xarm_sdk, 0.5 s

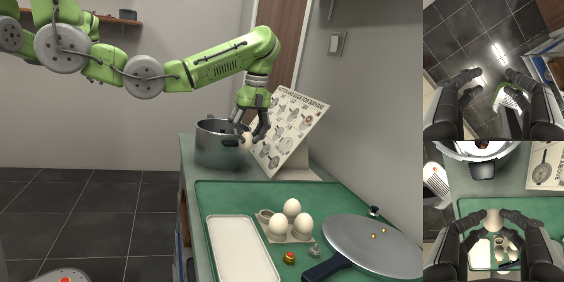R 491 -435 166, 3 3 -100, 81 -59 1, 20, tips 19 -18 146, 18 18 146, -18 17 146, -18 -18 146. L 465 436 193, 19 7 -98, 33 -94 0, 40, tips 18 28 147, 18 -28 146, -18 -28 146, -18 28 146. Base. Camera -147 -869 409, 70 63 -33, 69 -72 10
right.set_servo_cartesian([490.6, -434.9, 166.3, 179.6, -2.4, 53.8])
right.set_gripper_position(138)
right.move_thumb(18.6, -18.3, 145.7)
right.move_index(18.4, 18.1, 146.0)
right.move_middle(-18.4, 17.3, 146.0)
right.move_ring(-18.4, -17.5, 145.8)
left.set_servo_cartesian([464.6, 435.5, 193.1, -179.7, -11.9, 19.5])
left.set_gripper_position(268)
left.move_thumb(18.4, 27.9, 146.6)
left.move_index(18.4, -27.9, 146.5)
left.move_middle(-18.4, -27.9, 146.5)
left.move_ring(-18.4, 27.9, 146.5)
base.move(0.0, 0.0, 0.0)

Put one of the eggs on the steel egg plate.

right.set_servo_cartesian([554.6, -317.5, 191.4, 179.9, -2.4, 55.1])
right.set_gripper_position(37)
right.move_thumb(18.5, -14.0, 144.1)
right.move_index(18.4, 11.3, 143.9)
right.move_middle(-18.4, 11.5, 143.9)
right.move_ring(-18.4, -12.1, 143.9)
left.set_servo_cartesian([464.8, 435.8, 193.0, -179.7, -11.9, 19.5])
left.set_gripper_position(271)
left.move_thumb(18.4, 28.1, 146.7)
left.move_index(18.4, -28.2, 146.5)
left.move_middle(-18.4, -28.2, 146.5)
left.move_ring(-18.4, 28.2, 146.5)
